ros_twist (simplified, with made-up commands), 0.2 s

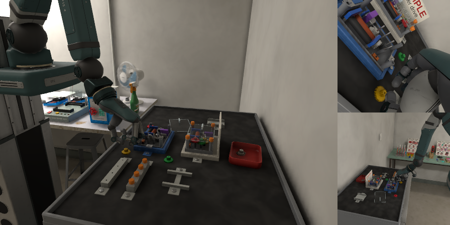R 473 -158 22, 1 -26 -97, 100 -5 2, 3, tips 18 34 106, 18 61 108, 6 43 74. Base. Camera 711 -655 315, -21 92 -33, 97 23 1

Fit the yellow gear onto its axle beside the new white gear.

twist: {linear: {x: -0.001, y: -0.002, z: 0.000}, angular: {x: -0.03, y: 0.04, z: 0.02}}
gripper: {position: 0.003}
thumb: {thumb_x: 0.000, thumb_y: 0.000, thumb_z: 0.000}
index: {index_x: 0.000, index_y: 0.000, index_z: 0.000}
middle: {middle_x: 0.000, middle_y: 0.000, middle_z: 0.000}
cmd_vel: {linear: {x: 0.000, y: 0.000}, angular: {z: 0.00}}
